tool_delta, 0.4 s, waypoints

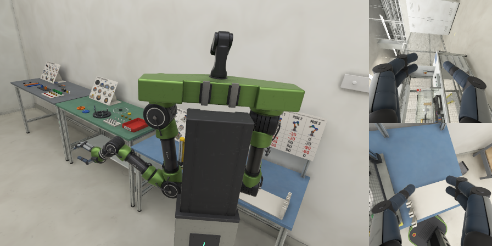R 560 761 1282, 51 83 20, 65 -22 -73, 59, tips 0 -39 145, 12 37 147, -12 38 147. L -515 666 1017, -96 7 26, 7 100 -2, 49, tips 0 34 146, 12 -33 146, -12 -32 146. Base. Camera 1842, 3 41 91, 100 -6 0

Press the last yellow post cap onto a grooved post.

R502502501499501500501t500501500i500500500m500501500 L500500500500500500499t500500500i500500500m500500500 B500500500
